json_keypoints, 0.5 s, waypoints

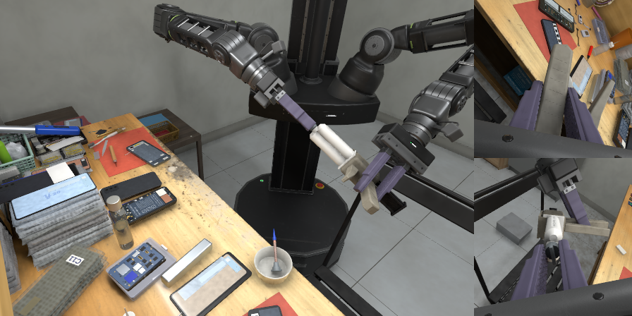R 503 -59 257, 40 76 -51, 85 -10 52, 17. L 641 64 180, 58 -57 -58, -24 -80 55, 28. Camera 1136 -153 599, -81 -9 -58, -12 99 1
{"right": {"points": [455.2, -150.6, 318.0, 487.7, -57.4, 247.2, 519.1, -61.0, 266.6]}, "left": {"points": [572.0, 132.8, 249.8, 635.4, 44.6, 193.3, 646.9, 83.2, 166.7]}}

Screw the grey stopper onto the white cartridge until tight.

{"right": {"points": [456.5, -147.9, 315.5, 496.4, -55.3, 249.7, 513.5, -57.7, 259.8]}, "left": {"points": [572.0, 132.7, 250.3, 638.4, 55.5, 186.1, 643.2, 71.8, 174.8]}}
